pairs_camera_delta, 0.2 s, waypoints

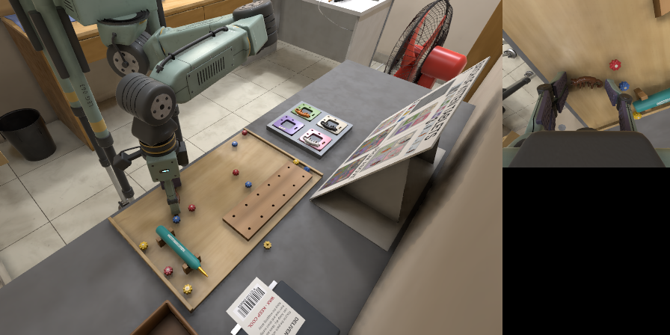R -176 61 617, -4 69 72, 31 69 -65, 65. Base. Camera 520, 3 -69 -72

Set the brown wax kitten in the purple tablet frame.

position x=+0 y=+0 z=+0 grip=-15
